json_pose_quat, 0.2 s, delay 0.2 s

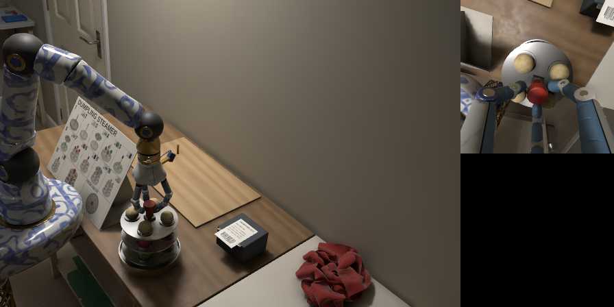R 318 -262 1057, 0 0 -100, -24 -97 0, 42, tips 0 -29 147, 25 15 146, -25 14 146. Base. Camera -189 -1107 1861, 58 62 -53, 76 -64 9
{"arm": {"position": [0.318, -0.262, 1.057], "rotation": [0.002, 0.993, -0.120, 0.000], "gripper": 0.042, "thumb": [0.000, -0.029, 0.147], "index": [0.025, 0.015, 0.146], "middle": [-0.025, 0.014, 0.146]}, "base": [0.000, 0.000, 0.000]}

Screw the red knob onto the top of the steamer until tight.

{"arm": {"position": [0.318, -0.261, 1.058], "rotation": [0.001, 0.948, 0.318, -0.001], "gripper": 0.043, "thumb": [0.000, -0.028, 0.147], "index": [0.025, 0.014, 0.147], "middle": [-0.026, 0.014, 0.146]}}
